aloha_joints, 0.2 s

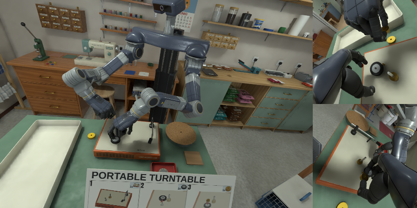R joints 20 66 -43 57 79 -102 -74, 557 -116 139, 0 0 -100, -19 98 0, 8, tips 18 30 107, 19 62 108, 7 45 63, -10 43 56, -22 42 51. L joints 15 58 -54 76 49 -72 -3, 589 0 113, 2 -2 -100, -71 71 -3, 60, tips 15 -9 124, 24 -84 125, 6 -85 125, -10 -40 66, -22 -39 60. Torso joints 570. Base. Camera 1001 256 634, -80 -21 -56, -35 93 14
[0.268, 1.008, -0.945, 1.325, 0.856, -1.252, -0.055, 0.63, 0.015, -0.009, 0.124, 0.024, -0.084, 0.125, 0.006, -0.085, 0.125, -0.010, -0.040, 0.066, -0.022, -0.039, 0.060, 0.357, 1.151, -0.755, 0.990, 1.378, -1.774, -1.287, 0.09, 0.018, 0.030, 0.107, 0.019, 0.062, 0.108, 0.007, 0.045, 0.063, -0.010, 0.043, 0.056, -0.022, 0.042, 0.051, 0.570, 0.000, 0.000, 0.000]

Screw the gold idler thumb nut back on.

[0.384, 0.993, -0.938, 1.455, 0.824, -1.347, 0.032, 0.63, 0.015, -0.009, 0.124, 0.024, -0.084, 0.125, 0.006, -0.084, 0.125, -0.010, -0.040, 0.066, -0.021, -0.039, 0.059, 0.238, 1.180, -0.764, 0.857, 1.360, -1.686, -1.310, 0.00, 0.018, 0.035, 0.104, 0.020, 0.055, 0.104, 0.007, 0.045, 0.062, -0.010, 0.043, 0.055, -0.021, 0.041, 0.052, 0.570, 0.000, 0.000, 0.000]
